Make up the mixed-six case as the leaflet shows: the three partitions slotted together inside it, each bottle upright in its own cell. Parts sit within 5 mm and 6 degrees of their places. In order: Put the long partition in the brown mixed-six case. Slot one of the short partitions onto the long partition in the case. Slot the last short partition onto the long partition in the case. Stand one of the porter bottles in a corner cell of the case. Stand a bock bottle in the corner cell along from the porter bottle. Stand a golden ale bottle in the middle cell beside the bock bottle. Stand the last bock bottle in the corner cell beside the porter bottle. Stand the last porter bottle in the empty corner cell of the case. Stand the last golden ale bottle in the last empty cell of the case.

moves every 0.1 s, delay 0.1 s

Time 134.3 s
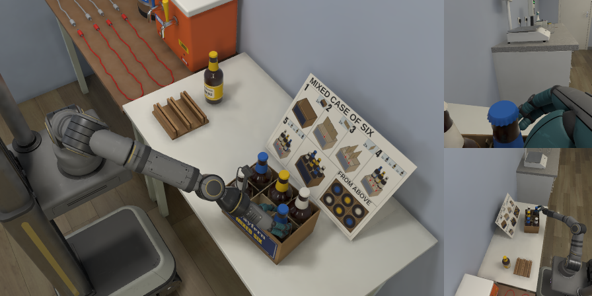C553 R540756388567564536547500412043t512511605i518567605m504567606e424698409

R495487499
R491475499
R488466501
R487460510500499500500
R488459520500497500500
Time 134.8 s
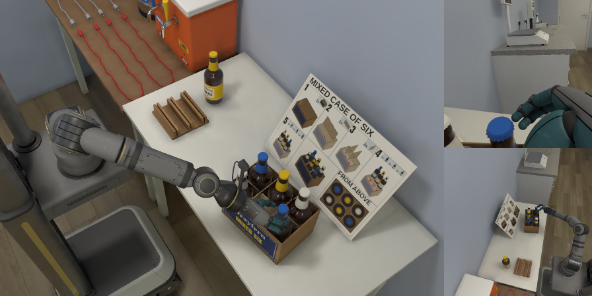C553 R537748388568564536547500412044t512511605i518568605m504568605e420696409

R491466536500495500500
R495475548501492500500
R498486559501489500500
R499494565501485500500
R499499568501482500500
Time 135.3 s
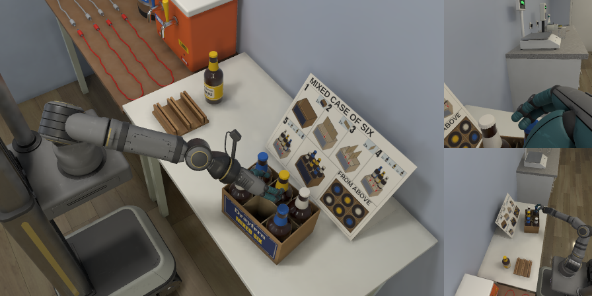C553 R534736402565564541554501416044t512511605i518568605m504568605e412690411

R498502570501480500500
R497503569502479499500
R495503569502478499500
R492503569502477499500
R489503568502477499500e506519482
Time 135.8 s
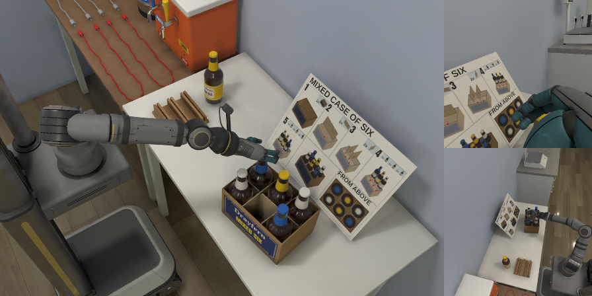C553 R531737434550563560577501436044t512511605i518568605m504568605e411691410

R486503568502477499500e508520483
R484503568502477499500e511521484
R483503568501477500500e514523485
R481503566501477500500e517524488
R480504566502477500500e520525490
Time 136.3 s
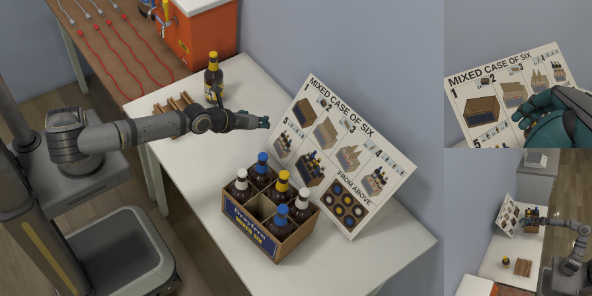C553 R525738460530561573592501461044t512511605i518568605m504568605e415699404

R478503566502477499500e522525493
R477503566502477499500e525525497
R476503566502477499500e527524501
R475503565502478499500
R474503564502479499500
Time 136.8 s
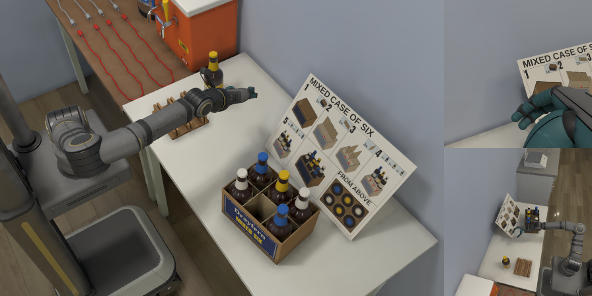C553 R513739490503559581600501496044t512511605i518568605m504568605e424708402

R473503564501482500500
R472503563501485500500
R473503559501489500500e519488524
R475502551501492500500e513482525
R481501539501495500500e508481522
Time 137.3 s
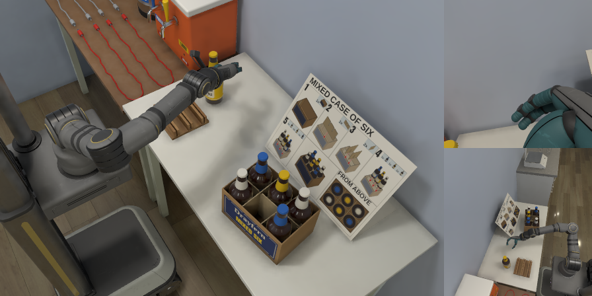C553 R501741515485558580598500519044t512511605i518568605m504568605e435711408

R487501527500497500500e504485517
R493500515e502491510
Re500495505
hold
R500500500
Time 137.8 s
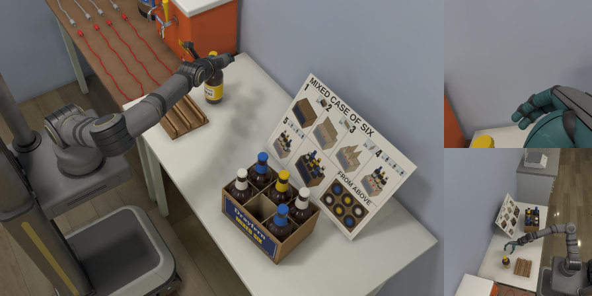C553 R496741524482558579597500522044t512511605i518568605m504568605e437706415

hold
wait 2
R500505503
R499512506
R498522511501499500500
R498529515
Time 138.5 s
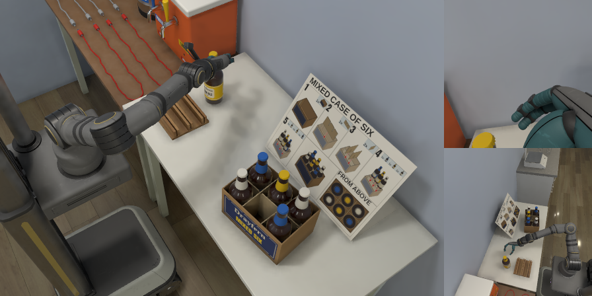C553 R496743526482558580597500522044t512511605i518568605m504568605e437705416

R497533519
R496532521t500503500i500497500m500497500
R495525519t500505500i500495500m500495500e495467551
R497517516i500495500m500495500
R499509509t500505500i500495500m500495500
